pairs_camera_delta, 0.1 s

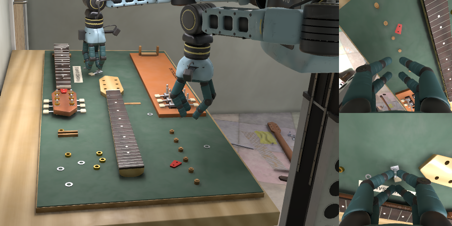R -258 -165 1646, -7 91 40, 46 39 -80, 3, tips 19 -10 131, 19 9 131, -19 6 130, -19 -6 130. L 53 -8 1155, -6 91 40, -96 -17 22, 14, tips 19 15 131, 19 -15 131, -19 -15 131, -19 15 131. Base. Camera 574, 7 -91 -40

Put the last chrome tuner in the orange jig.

R: position x=+2 y=-4 z=-3 rotation rx=+0.1 ry=-0.9 rz=-0.5 grip=-3 thumb thumb_x=+0 thumb_y=+6 thumb_z=-3 index index_x=+0 index_y=-11 index_z=-5 middle middle_x=+0 middle_y=-8 middle_z=-4 ring ring_x=+0 ring_y=+8 ring_z=-4 | L: position x=+0 y=+0 z=+0 grip=+1 index index_x=+0 index_y=+0 index_z=+0 middle middle_x=+0 middle_y=+0 middle_z=+0 | base forward=+0 left=+0 turn_left=+0.0
